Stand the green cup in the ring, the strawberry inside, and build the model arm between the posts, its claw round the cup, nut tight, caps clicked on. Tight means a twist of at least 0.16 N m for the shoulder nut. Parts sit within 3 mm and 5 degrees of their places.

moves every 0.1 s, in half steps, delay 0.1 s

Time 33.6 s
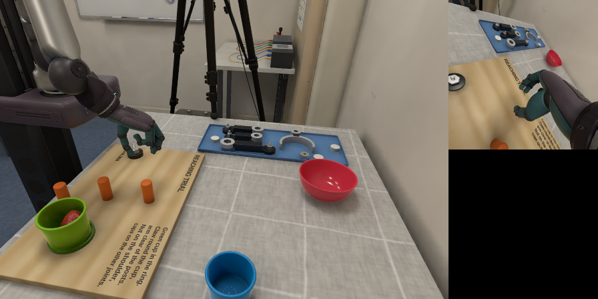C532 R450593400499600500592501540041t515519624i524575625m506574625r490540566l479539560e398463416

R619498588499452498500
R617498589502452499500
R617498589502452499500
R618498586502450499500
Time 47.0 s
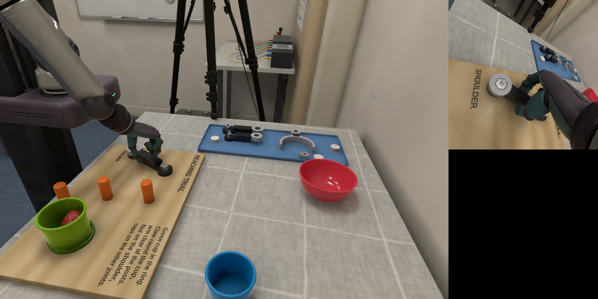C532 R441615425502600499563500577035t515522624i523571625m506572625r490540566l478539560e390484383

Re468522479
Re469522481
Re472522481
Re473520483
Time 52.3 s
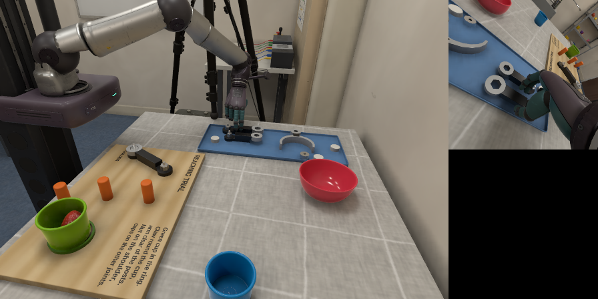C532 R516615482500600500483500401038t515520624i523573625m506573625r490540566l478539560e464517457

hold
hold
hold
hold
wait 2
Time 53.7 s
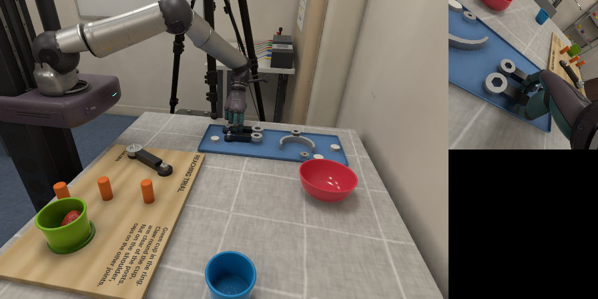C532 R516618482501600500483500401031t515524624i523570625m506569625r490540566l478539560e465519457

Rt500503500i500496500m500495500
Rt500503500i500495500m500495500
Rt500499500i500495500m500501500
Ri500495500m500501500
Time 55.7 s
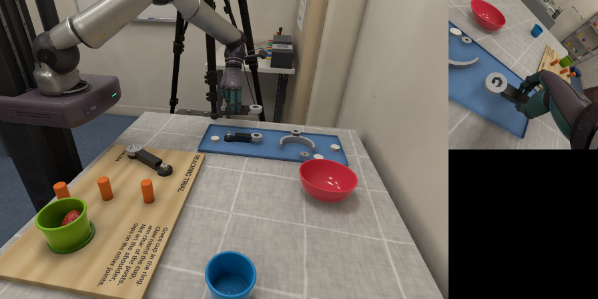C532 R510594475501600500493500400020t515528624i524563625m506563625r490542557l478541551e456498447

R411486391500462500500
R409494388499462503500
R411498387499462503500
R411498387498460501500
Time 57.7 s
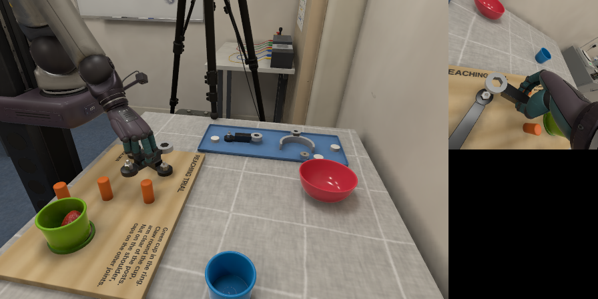C532 R449597395500600501576500435020t515528624i524563625m506563625r490543556l478542551e390465409

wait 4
R500500500
hold
hold
hold
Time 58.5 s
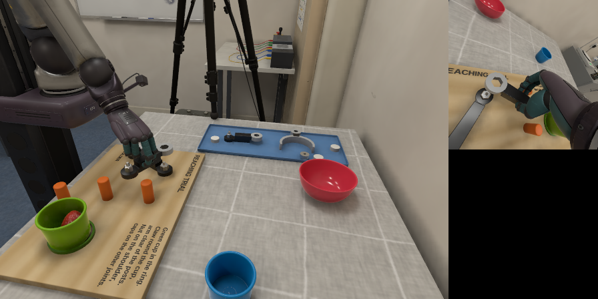C532 R449598395500600500576500436020t515528624i524563625m506563625r490543556l478542551e390466408

R491514509500498500500
R485530518498498501500
R483548519
R489554513
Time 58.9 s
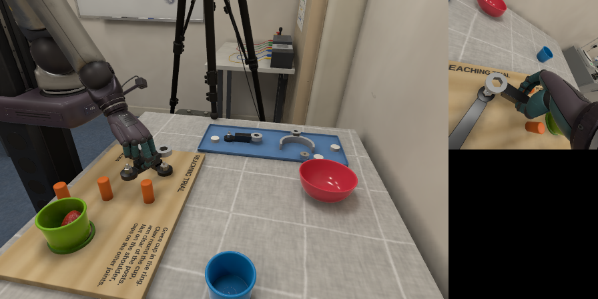C532 R447601397500600500577500436020t515528624i524563625m506563625r490543556l478542551e391467405

R495552507
R497542504
R498526501
R498512501
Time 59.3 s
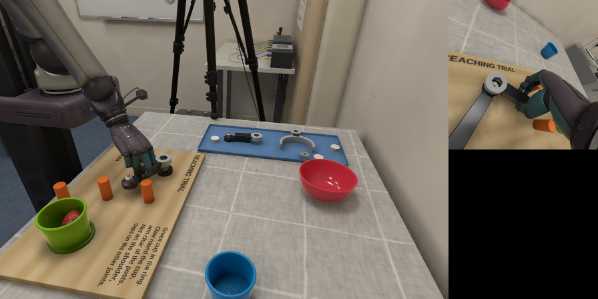C532 R446609398500600500577500436020t515528624i524563625m506563625r490543556l478542551e395476393

hold
Rt504531487i497484494m499483491
hold
hold
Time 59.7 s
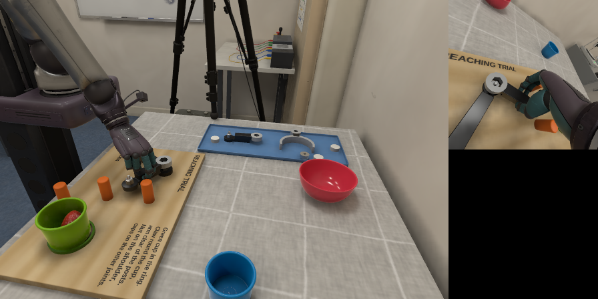C532 R446610398500600500577500436020t516528624i524563625m506563625r490543556l478542551e396478391

hold
R498500501
R498504501
R498508501
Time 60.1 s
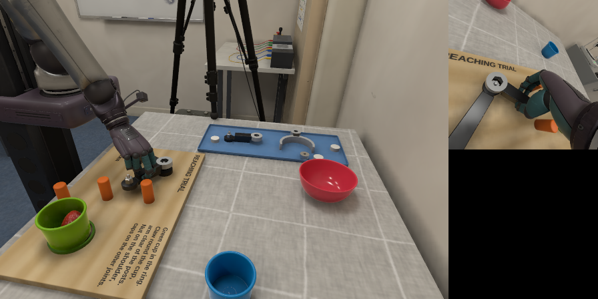C532 R446610398500600499577500436020t516528624i524563625m505563624r490543556l478542551e396478391

R500510500
R500512500
R499512498
R496514497
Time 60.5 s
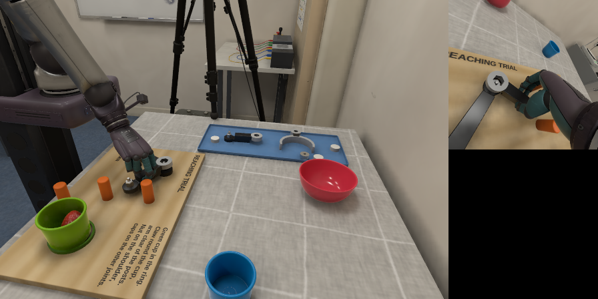C532 R446612398500600500577500436020t516528624i524563625m505563624r490543556l478542551e397480389

R496514497498500501500
R497514499e504522477
R498498501500500500500e501500502
R498498501500500500500e500496504
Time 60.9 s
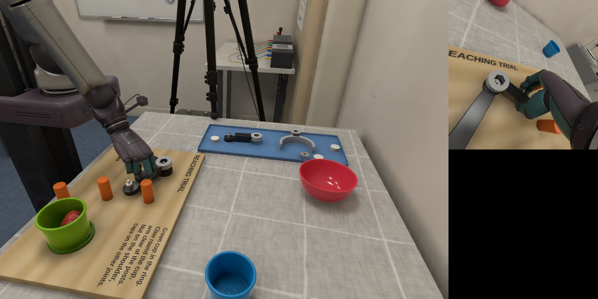C532 R446613397500600499577499436020t516528624i524563624m505563624r490543556l478542551e398482387

Rt503532487i497485495m500485493
hold
hold
hold
R498484501
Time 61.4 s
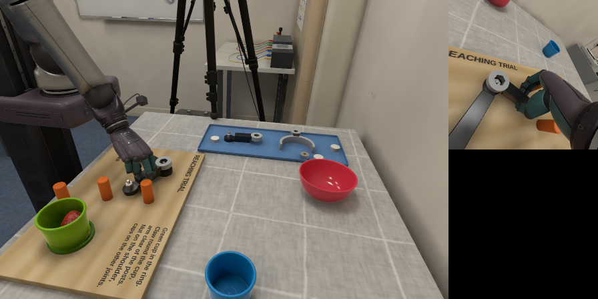C532 R446613397500600499577499436020t516528624i523563625m506563625r490543556l478542551e397481388

R498468501
R498452501
R500446500
R505444497
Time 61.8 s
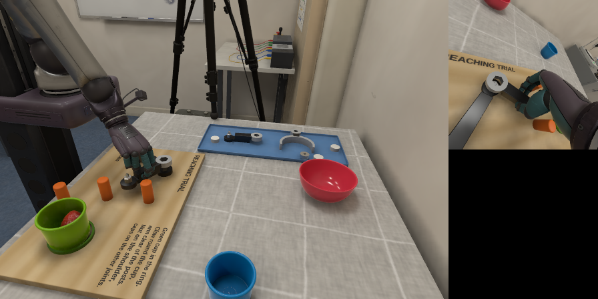C532 R446608397500600499577499436020t516528624i523564625m506563625r490543556l478542551e396476393

R511446494
R516454491
R517462489
R513476491
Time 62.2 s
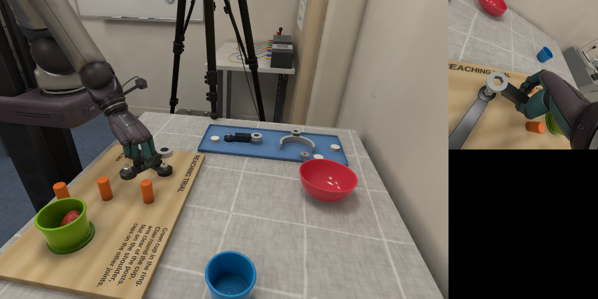C532 R448600396500600499577499436020t516528624i523564625m506563625r490543556l478542551e392467406

hold
hold
hold
R489514508500498500500
R480532513499494498500
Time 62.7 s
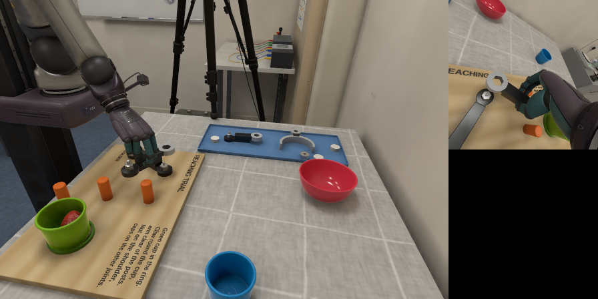C532 R449598395500600499577500436020t516528624i523564625m506563625r490543556l478542551e392465410

R479550516e503550414
R485556510501494497500e509562404
R492552507e515560414
R496544505e516552434
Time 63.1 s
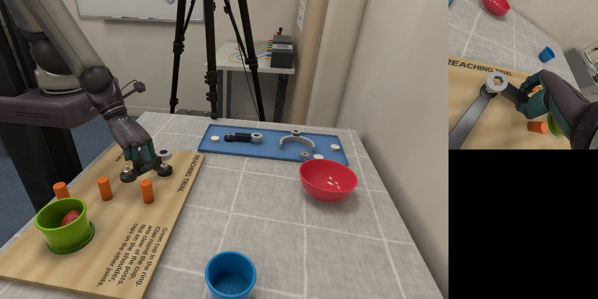C532 R447604397501600499579499438020t516528624i523564625m506563625r490543556l478542551e392471399

R496528502e512534459
Re507518480
hold
hold
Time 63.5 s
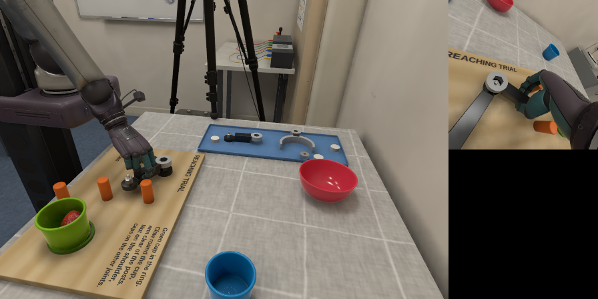C532 R446610398501600500579499439020t516528624i523564625m506563625r490543556l478542551e394478390

Rt502531488m500484493
hold
hold
R501500502
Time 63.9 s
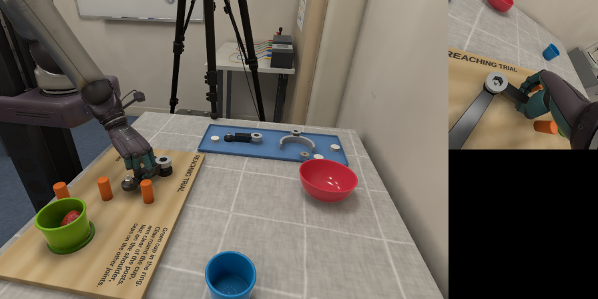C532 R446610398501600499579499439020t516528624i523563625m507563625r490543556l478542551e395478390

R501504502
R499508503
R498512501
R498512501
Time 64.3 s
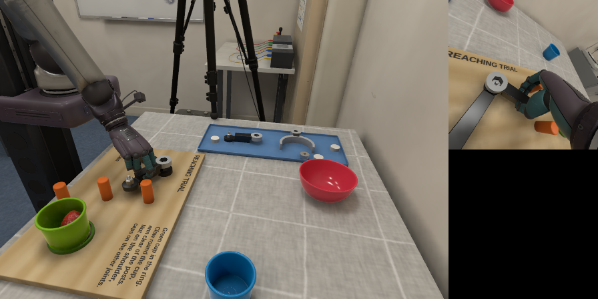C532 R446611398501600499579499439020t516528624i523563625m507563625r490543556l478542551e395479390

R497514499
R497512499
R497514499
R497512499498498501500
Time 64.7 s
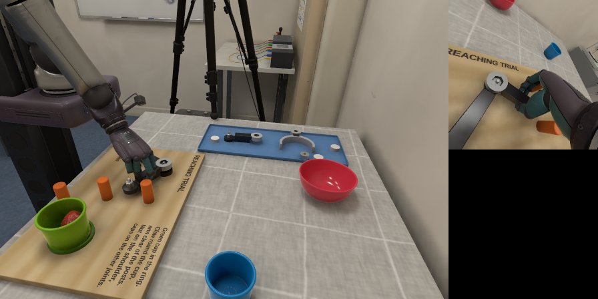C532 R446613398501600500579499439020t516528624i523564625m507563625r490543556l478542551e396482387

R497510499
hold
hold
hold
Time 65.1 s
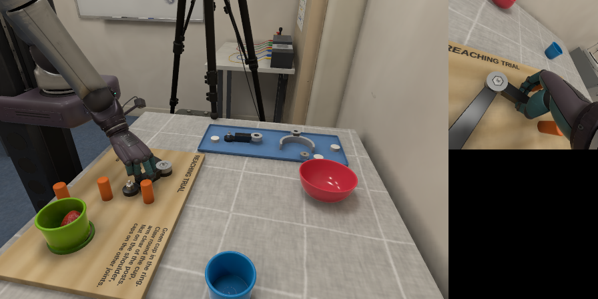C532 R446615398501600499580499440021t516528624i523564625m507563625r490543556l478542551e397483385

Rt501516496i500492498m499491497
R498500501t499500500i500499500m500499500
R498498501t500498500i500502500m500502500
Rt500497500i499504500m500504500
Rt500496500i500506500m500507500r500499502l500500501
Rt499496500i500506500m500506500r501497503l500500503
Rt499498500i501503500r500499505l500499504
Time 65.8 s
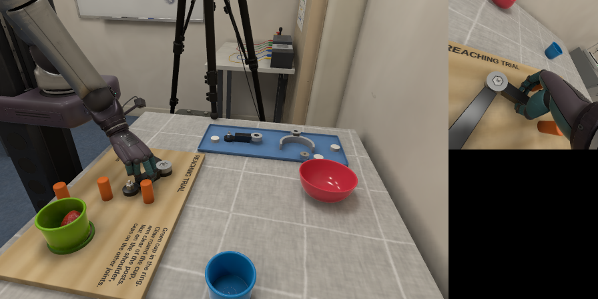C532 R446615398500600499580499440029t516524624i523568625m507568625r490543556l478542551e397483385

Rt499500500m500501500r500499503l501498506
R500486500t500499500i500501500m500501500r500500502l501498503
R500464500t500499500i500501500r500499505l501499503
R503434505500502500500e471426580
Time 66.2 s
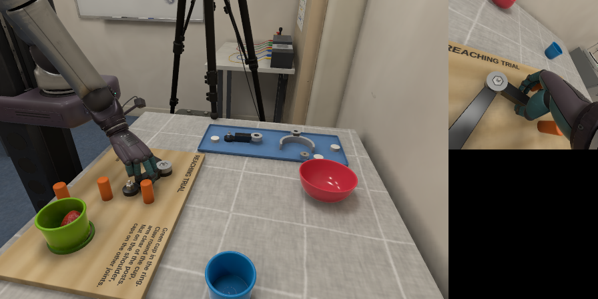C532 R446614398500600499580499440034t515522624i524571625m507571625r490541561l478540557e397483386

R512406514500506500500r500499503e469400631
R529400532500514500500r500500501l500500501
R552410554500524500500
R572432574501532497500
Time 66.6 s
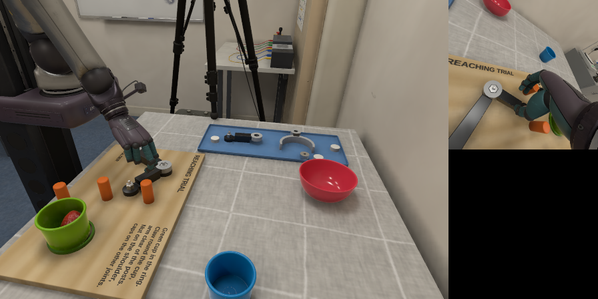C532 R448602399500600499578499437036t515521624i524572625m507572625r490540565l479539559e393469403

R589458588501538497500e566482580
R594478597502542499500e585510531
R596494600501544502500e604530503
R595500603501544502500
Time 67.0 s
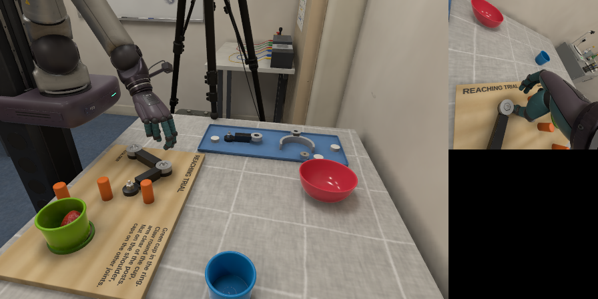C532 R461592412502600498564498423036t515521624i524572625m507572625r490540566l478539559e402463420

R595502603501544502500
R595502603501544502500
R597502602503546501500
R597500602503544501500
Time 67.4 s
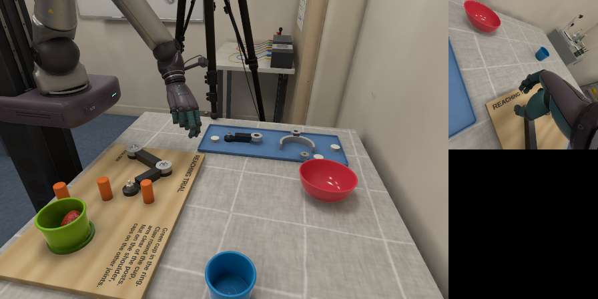C532 R478592429501600498543498410036t515521624i524572625m507572625r490540566l478539559e421471421

R597500602500544500500
R597500602500544500500
R598502601500544500500
R597506599502544499500
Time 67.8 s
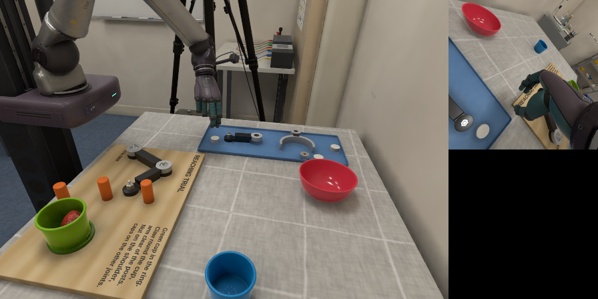C532 R494593446500600499519499402036t515521624i524572625m507572625r490540566l478539559e440482427

R593516595502542499500
R584532587502540499500
R567552568500532500500
R545566546500524500500
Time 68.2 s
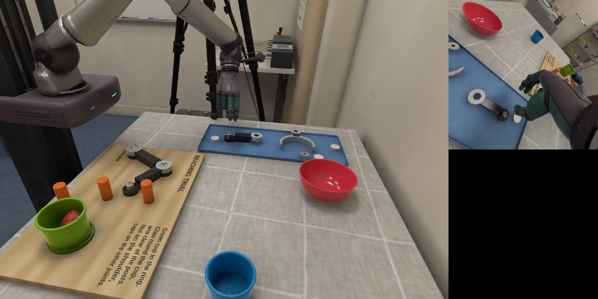C532 R510595462500600500494500400036t515521624i524572625m507572625r490540566l478539559e454496439

R524568523499514498500
R509558509501508497500
R503536501
hold
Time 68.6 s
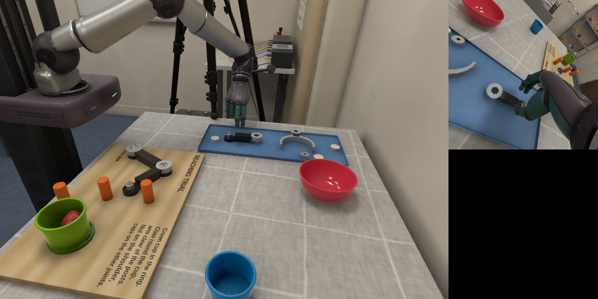C532 R516606468499600499483499401036t515521624i524572625m507572625r490540566l478539559e462509446

hold
hold
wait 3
R496496497
hold
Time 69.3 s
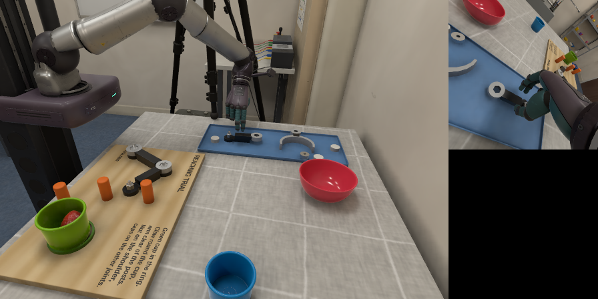C532 R516608468500600500482500402036t515521624i524572625m507572625r490540566l478539559e462510446

hold
hold
R498514496500496500500
R499528494500492500500
R498542492500492500500
